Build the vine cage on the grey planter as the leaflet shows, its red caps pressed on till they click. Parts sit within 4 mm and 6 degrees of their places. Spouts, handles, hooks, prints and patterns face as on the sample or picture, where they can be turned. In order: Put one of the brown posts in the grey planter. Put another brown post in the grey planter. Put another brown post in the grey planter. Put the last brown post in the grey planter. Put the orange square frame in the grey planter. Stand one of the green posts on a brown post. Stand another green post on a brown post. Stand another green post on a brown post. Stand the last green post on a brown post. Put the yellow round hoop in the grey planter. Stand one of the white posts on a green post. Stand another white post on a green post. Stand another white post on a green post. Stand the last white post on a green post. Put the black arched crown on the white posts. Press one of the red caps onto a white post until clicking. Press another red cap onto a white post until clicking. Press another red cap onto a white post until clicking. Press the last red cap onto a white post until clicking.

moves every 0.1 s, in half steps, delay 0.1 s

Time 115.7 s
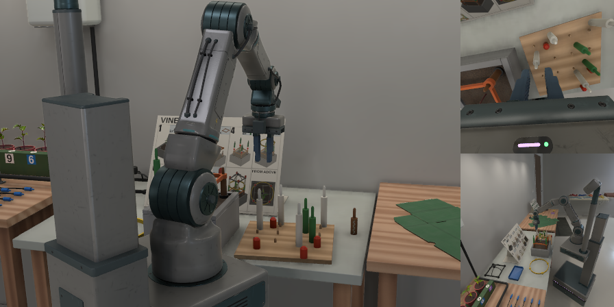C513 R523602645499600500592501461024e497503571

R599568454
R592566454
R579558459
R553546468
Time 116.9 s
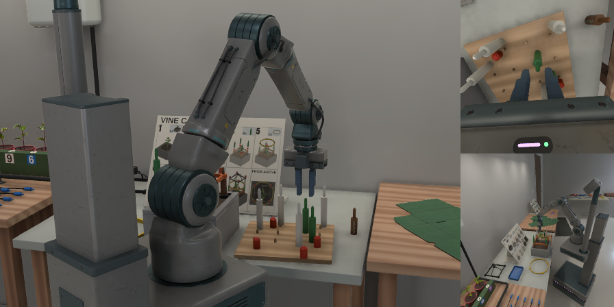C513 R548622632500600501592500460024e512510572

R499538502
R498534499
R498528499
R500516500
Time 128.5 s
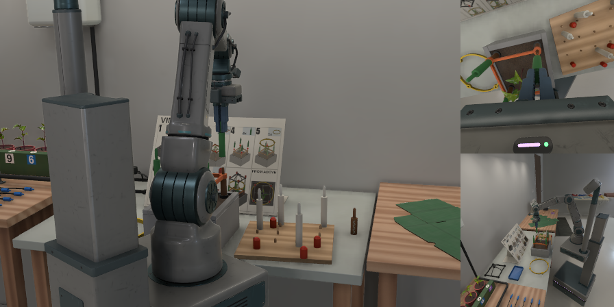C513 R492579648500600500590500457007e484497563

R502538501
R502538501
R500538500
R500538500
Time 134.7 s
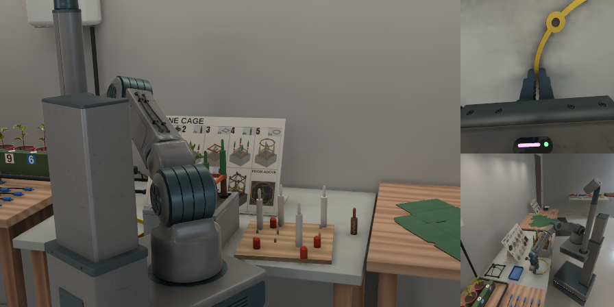C513 R389652663500600500585500448005e437546605

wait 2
R500474500
R500446500
R500422500
R501414498
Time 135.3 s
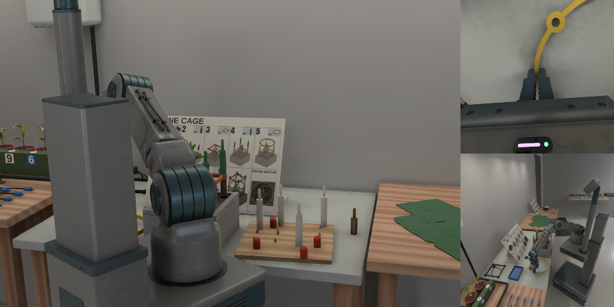C513 R389647663500600500585500448005e437543604

R500394500
R501376498
R501364498500496500500
R501366498498494499500
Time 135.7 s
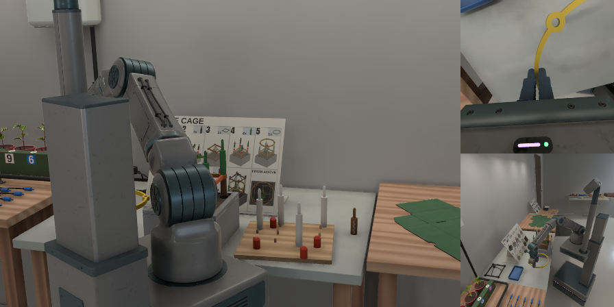C513 R389630663500600500585500448005e440533599

R506366499498492499500
R513368495500490500500
R530370489500490500500
R550378481500490500500
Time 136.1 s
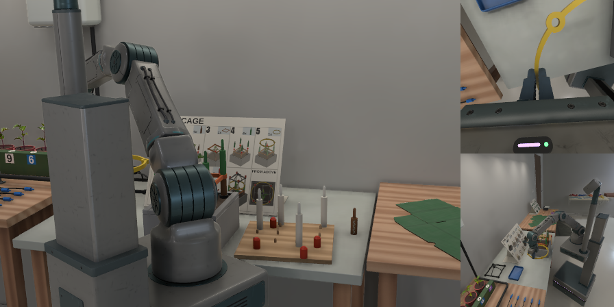C513 R390599663500600500588500453005e443524594

R574396473498490499500
R594416465501488498500
R611444462501488498500
R620468459498490499500
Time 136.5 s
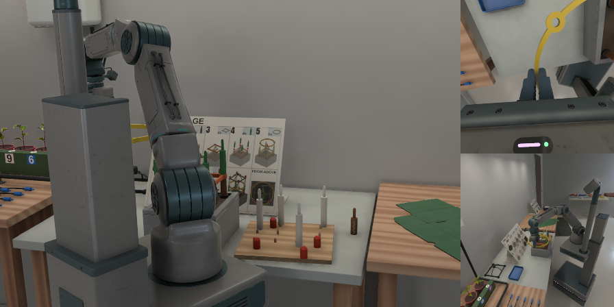C513 R401579658500600500591500458005e453511584

R626490460498490499500
R628506461498490499500
R620520466498492499500
R607528471498494499500
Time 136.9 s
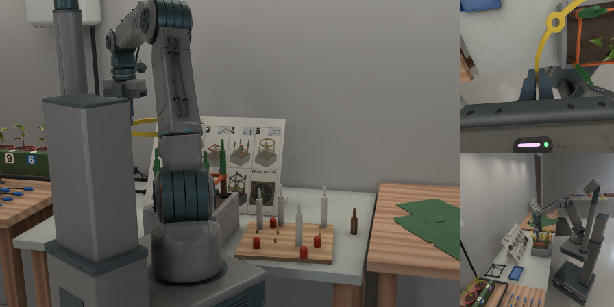C513 R429574649500600500594500466005e466500570

R576530481
R544524489501498498500
R517514497
hold
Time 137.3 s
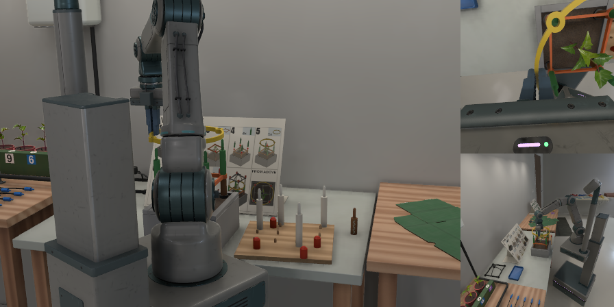C513 R445580644500600500595500469005e472497564

hold
hold
R503506499
R506514499
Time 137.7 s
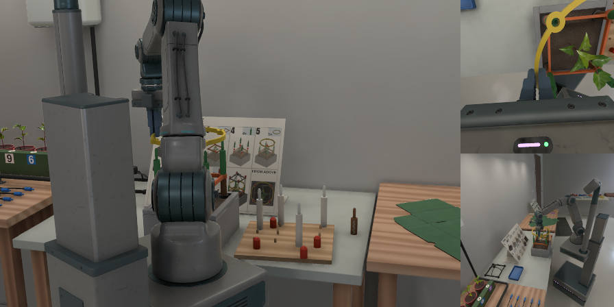C513 R446580644500600500595500469005e472497564

R507518497
R504520498
R501522498
R500524500
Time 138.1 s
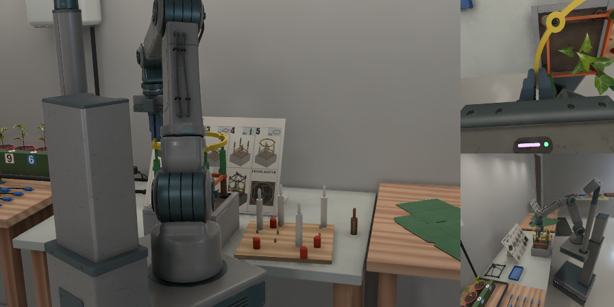C513 R447584644500600500595500469005e472497564

R500526500
R500526500
R500524500
R500520500
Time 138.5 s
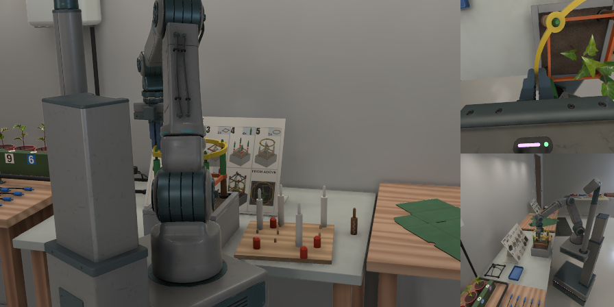C513 R447589644500600500595500469005e472498566

R500512500
R500506500
hold
R500502500500500500500
hold
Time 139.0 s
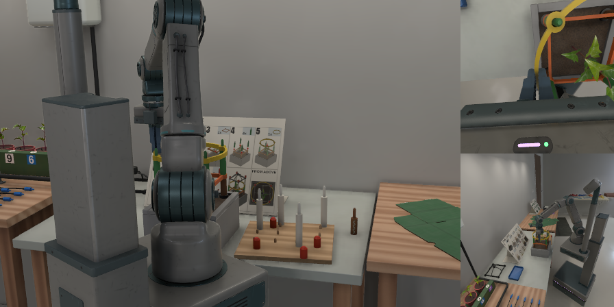C513 R447592644500600499595500469005e472498567

hold
R500502500500500500520
hold
hold
hold
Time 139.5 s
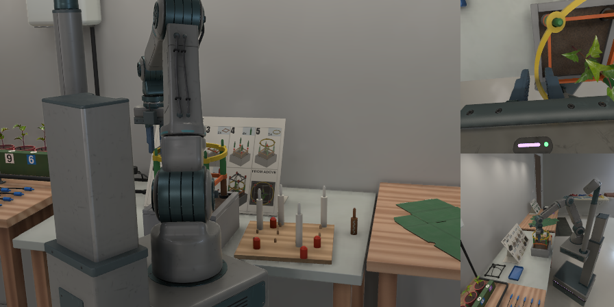C513 R447592644500600499595500469025e472498568

R501490498
R501474498
R503446499
R503416499
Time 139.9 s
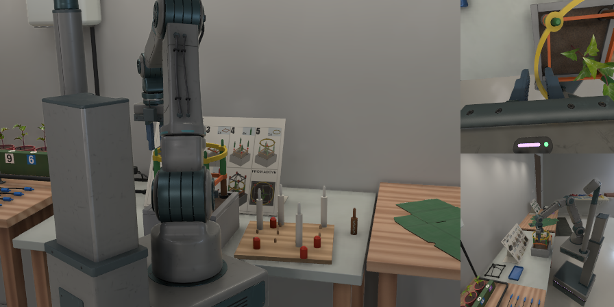C513 R447589644500600499595500469025e472498567

R526406498
R562414494
R602442492500498500500
R627472492
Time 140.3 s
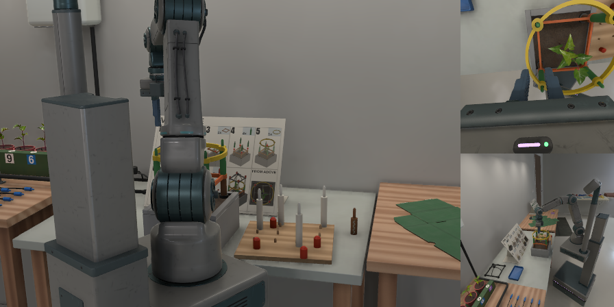C513 R452573643500600500595500469025e473495560

R635500493500498500500
R635520493500498500500
R632536495
R629550496498498499500
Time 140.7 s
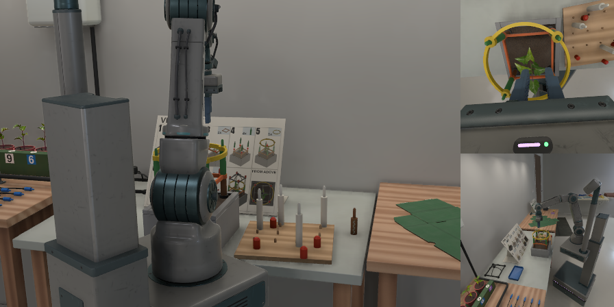C513 R482572641499600500596500471025e479494556

R621564500499496497500
R613580502
R597594501501498498500
R581608502500498500500
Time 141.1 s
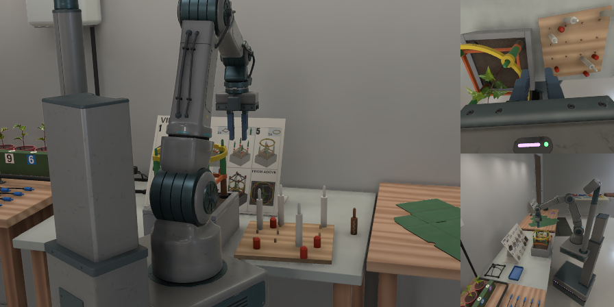C513 R506586641500600500596500473025e486496560

R558616501
R535618502500498500500
R517600500
R507572500
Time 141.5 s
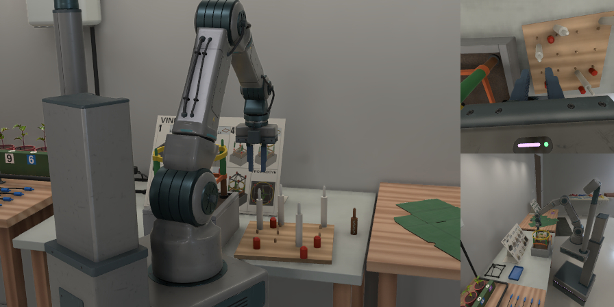C513 R516609641500600499597500474025e494502570

R502538501
R500514500
hold
R500500500
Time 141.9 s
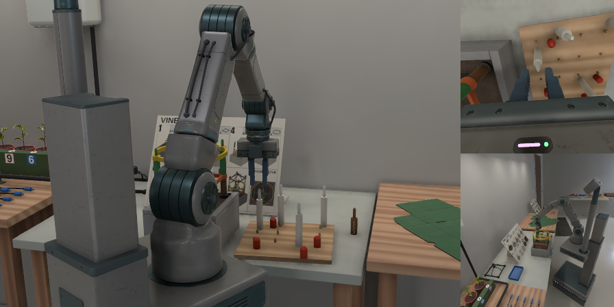C513 R517616641500600499597500474025e496505574

hold
R498506499
R498516499
R498528499
R500536500502500501500
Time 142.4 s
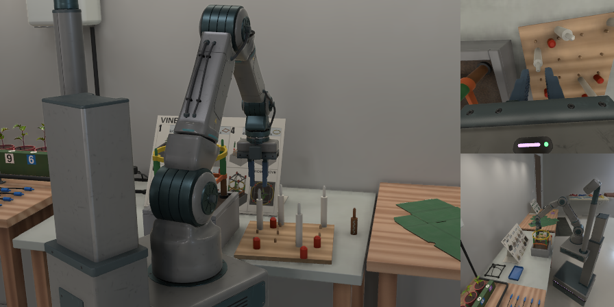C513 R517617641500600499597500474025e496505575

R500536500
R501530498
R500522500
R500512500
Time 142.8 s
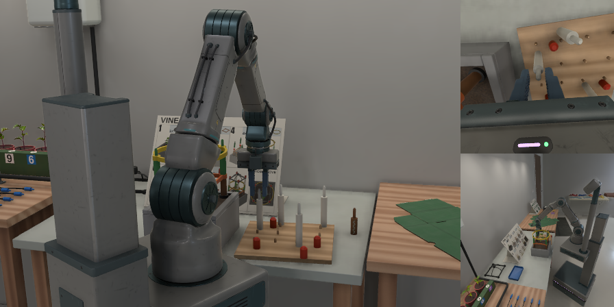C513 R517625641500600500597500474025e498508578

R500506500
hold
hold
R500500500500500500476
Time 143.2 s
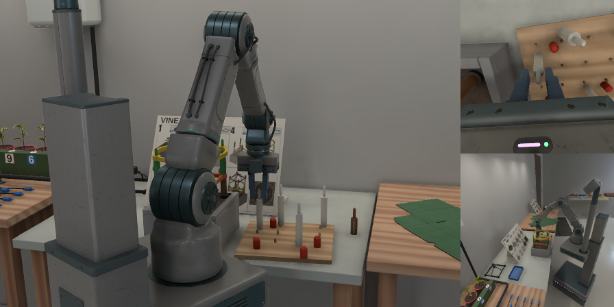C513 R517627641500600500597500474025e498508578

hold
hold
hold
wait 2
R500480500
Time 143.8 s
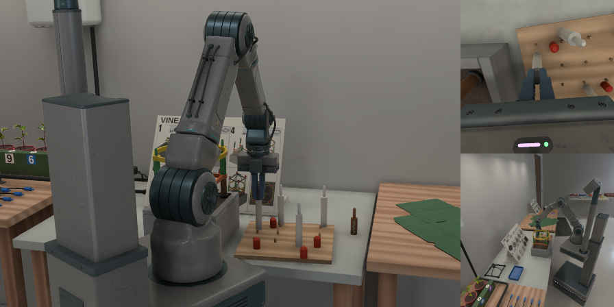C513 R517627641500600500597500474007e498508578

R500458500
R500426500
R499406497
R499384497
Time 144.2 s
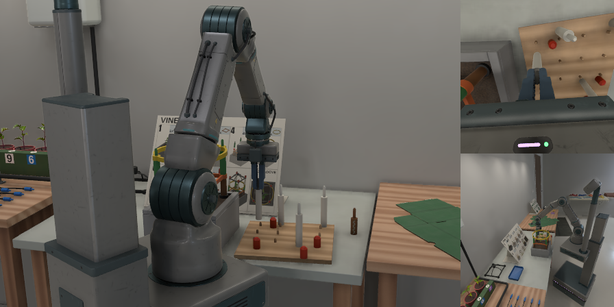C513 R517619641500600500597500474007e497505575

R498372499
R489366498
R476368493
R460372487498498499500
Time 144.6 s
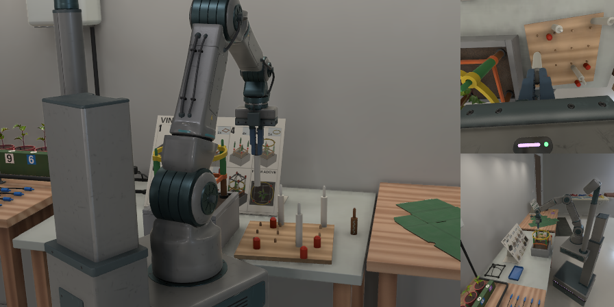C513 R515591641500600500597500474007e492499564

R445380484
R430390481
R416400477
R403412475
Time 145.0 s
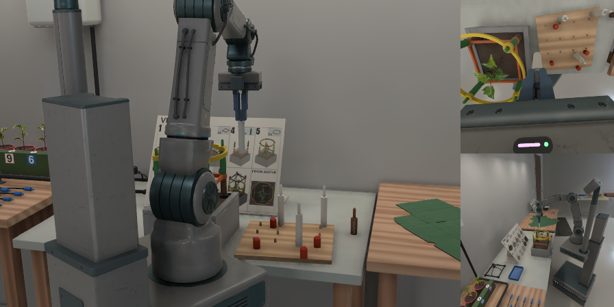C513 R503567637500600500597500475007e485494554

R393424473
R385438473
R379452471
R373468469
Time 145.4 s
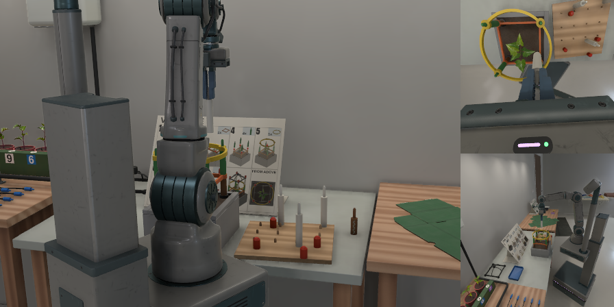C513 R481552632501600500597499475007e478491545

R372482471502498501500
R377500474
R391514479
R424522487499500502500
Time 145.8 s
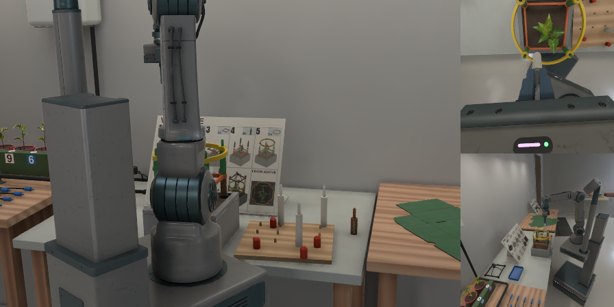C513 R456549627501600501597499476007e473490540

R457524492
R483516496
hold
hold
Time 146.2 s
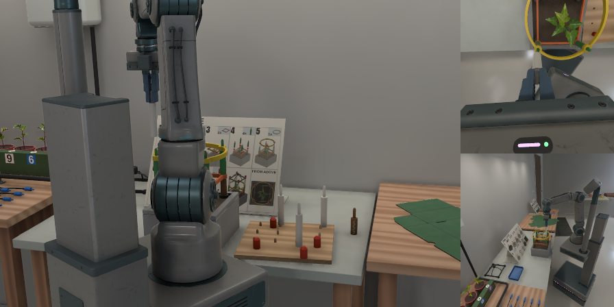C513 R447553626500600500597500476007e472490541

hold
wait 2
R503514499
R506528499
R506538499
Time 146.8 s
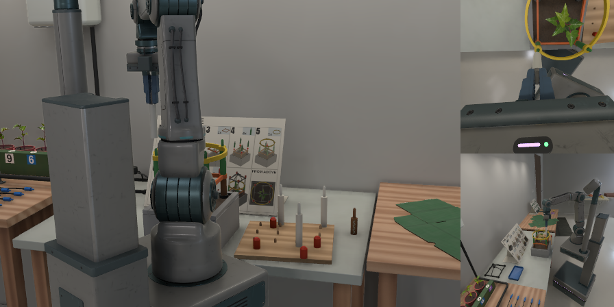C513 R448555625500600500597500476007e472490541

R502538501
R500538500
R500538500
R500534500
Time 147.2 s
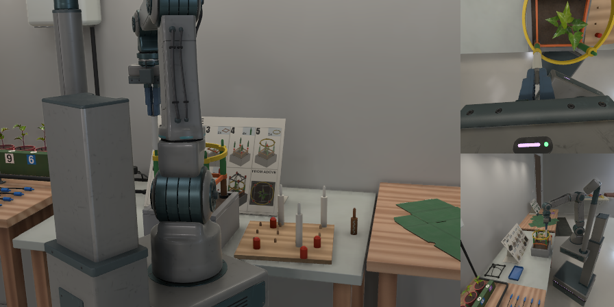C513 R448563625500600500597500476007e472490542

R500532500
R500530500
R500524500
R500512500
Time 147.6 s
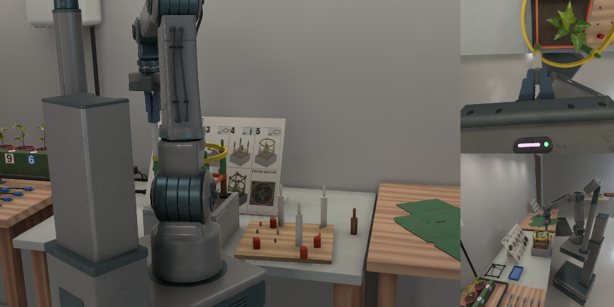C513 R448566625500600501597500476007e472490542

R502502501
R500500500
R501500498
hold
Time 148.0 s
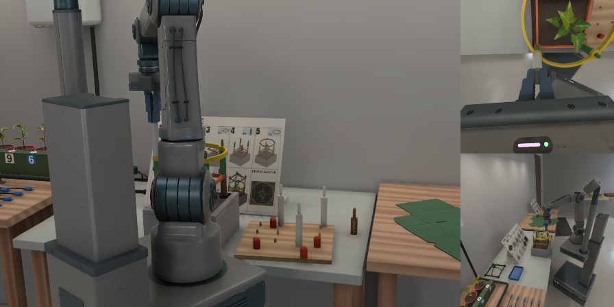C513 R448566625500600500597500476007e472490542

hold
R500500500500500500517
hold
hold
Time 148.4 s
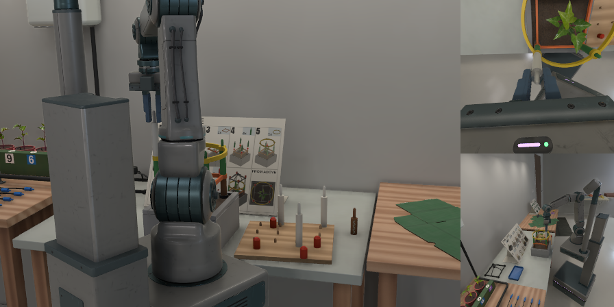C513 R448566625500600501597500476024e472490542

hold
R500496500
R500484500
R502468501
R504446501
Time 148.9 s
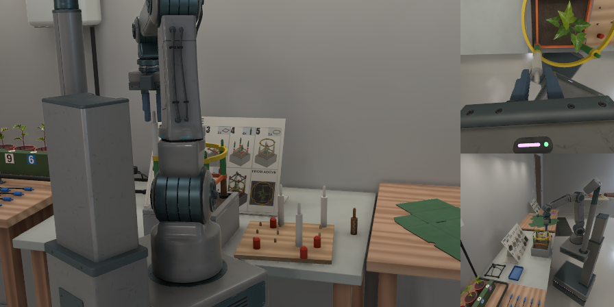C513 R448565625500600501597500476024e472490542

R513438502
R545466512
R581508524
R606542533
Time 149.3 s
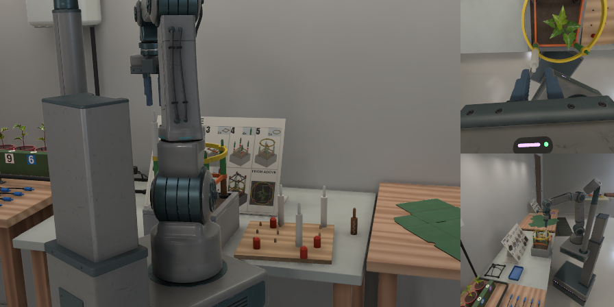C513 R451555626500600501597500476024e472490540

R613558533
R613566533
R613570533
R611570532
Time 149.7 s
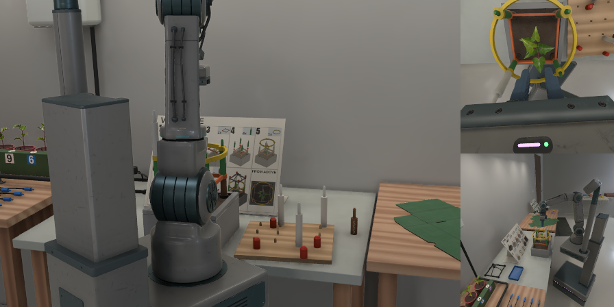C513 R474566633500600500597500476024e476491546

R609572531
R608576530
R605578531
R604578532
